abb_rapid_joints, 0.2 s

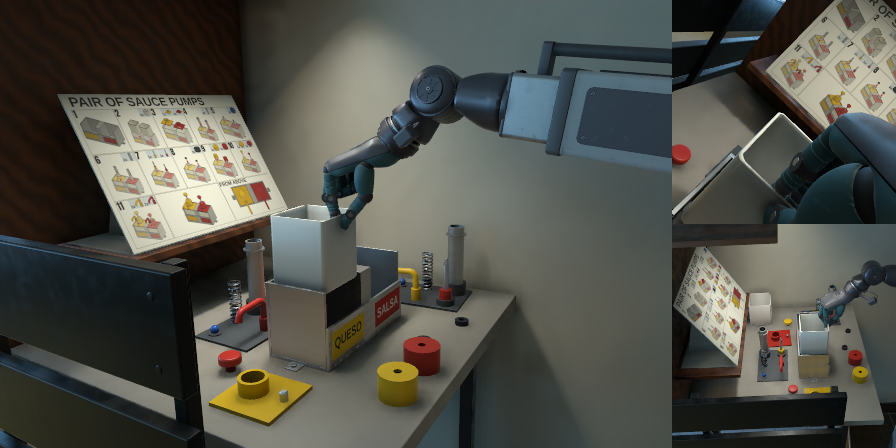R joints 13 98 40 12 -53 -17, 695 -100 223, 17 0 -98, 98 1 17, 0, tips 16 43 121, 23 55 121, 6 53 123, -8 29 64, -17 30 56. Torso joints 705. Base. Camera 385 603 388, 40 -89 -22, -91 -41 -3
MoveAbsJ [13.1,98.3,40.3,12.5,-52.8,-17.1], vmax, fine, tool0;
g_MoveTo 0.0;
Set_thumb [15.7,43.2,121.3];
Set_index [22.7,55.5,121.3];
Set_middle [6.1,53.0,122.5];
Set_ring [-7.6,29.0,63.5];
Set_little [-17.5,30.5,56.3];
Set_torso [705.1];
Set_base [0.0,0.0,0.0];

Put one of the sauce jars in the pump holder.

MoveAbsJ [13.1,97.1,37.6,12.7,-51.4,-17.4], vmax, fine, tool0;
Set_thumb [24.0,89.2,82.3];
Set_index [18.0,28.1,107.5];
Set_middle [3.5,25.9,102.7];
Set_ring [-7.8,29.2,62.7];
Set_little [-16.7,30.7,57.4];
Set_base [0.1,0.0,0.0];
